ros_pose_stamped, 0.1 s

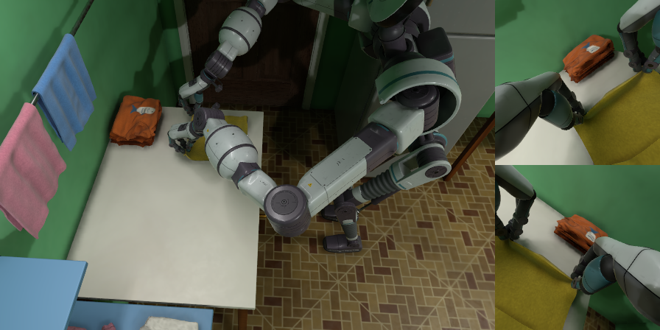R 810 -91 833, 4 5 -100, 99 13 4, 0, tips 22 47 154, 30 63 155, 6 63 154. L 809 107 832, 2 -5 -100, -99 14 -3, 0, tips 21 -46 154, 31 -62 155, 6 -63 154. Base. Camera 523 997 1963, 2 -59 -81, -100 -6 1
right_pose: {position: {x: 0.8104, y: -0.0914, z: 0.8333}, orientation: {x: -0.660, y: -0.750, z: -0.032, w: 0.004}}
right_gripper: {position: 0.0000}
right_thumb: {thumb_x: 0.0218, thumb_y: 0.0469, thumb_z: 0.1539}
right_index: {index_x: 0.0303, index_y: 0.0634, index_z: 0.1550}
right_middle: {middle_x: 0.0061, middle_y: 0.0627, middle_z: 0.1535}
left_pose: {position: {x: 0.8086, y: 0.1068, z: 0.8321}, orientation: {x: 0.656, y: -0.754, z: 0.025, w: 0.006}}
left_gripper: {position: 0.0000}
left_thumb: {thumb_x: 0.0206, thumb_y: -0.0462, thumb_z: 0.1540}
left_index: {index_x: 0.0313, index_y: -0.0620, index_z: 0.1548}
left_middle: {middle_x: 0.0064, middle_y: -0.0629, middle_z: 0.1536}
base: {forward: 0.0000, left: 0.0000, turn_left: 0.000}

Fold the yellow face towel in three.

right_pose: {position: {x: 0.8017, y: -0.0917, z: 0.8503}, orientation: {x: -0.660, y: -0.750, z: -0.042, w: -0.005}}
right_thumb: {thumb_x: 0.0249, thumb_y: 0.0771, thumb_z: 0.1415}
right_index: {index_x: 0.0290, index_y: 0.0447, index_z: 0.1461}
right_middle: {middle_x: 0.0066, middle_y: 0.0553, middle_z: 0.1495}
left_pose: {position: {x: 0.8009, y: 0.1074, z: 0.8502}, orientation: {x: 0.656, y: -0.754, z: 0.029, w: -0.003}}
left_thumb: {thumb_x: 0.0243, thumb_y: -0.0771, thumb_z: 0.1414}
left_index: {index_x: 0.0289, index_y: -0.0427, index_z: 0.1463}
left_middle: {middle_x: 0.0064, middle_y: -0.0561, middle_z: 0.1499}
base: {forward: 0.0001, left: 0.0001, turn_left: 0.000}
